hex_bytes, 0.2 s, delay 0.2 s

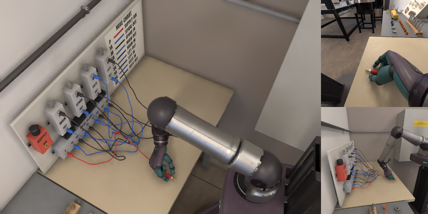R 35 1264 579, 48 79 -39, -63 0 -77, 12, tips 15 28 124, 15 66 125, 7 43 74, -10 41 66, -22 39 60. Base. Camera 1280, 0 80 59, 100 0 0

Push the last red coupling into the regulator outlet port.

800800800800800800F758078707EC8107AB7E78017FE7ED8008007E580B80C7E6800800800
